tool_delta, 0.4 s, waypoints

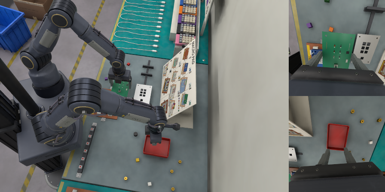R 68 984 383, 0 100 0, 2 0 -100, 46. L -110 1024 714, 0 100 0, 99 0 -16, 95. Base. Camera 1912, 2 85 53, 100 -2 0

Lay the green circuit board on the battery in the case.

R500501501 L416448505501500500490 B500500500
